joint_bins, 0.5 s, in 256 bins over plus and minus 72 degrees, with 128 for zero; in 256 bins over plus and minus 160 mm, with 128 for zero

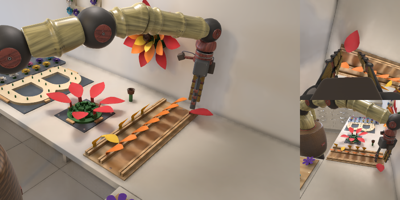R joints 11 66 5 31 1 80 44, 851 -151 81, -5 2 -100, -82 -57 3, 56. Torso joints 220. Base. Camera 53 -737 647, 59 62 -51, 74 -66 6

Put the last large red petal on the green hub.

128 129 129 128 127 127 129 109 128 128 128 128
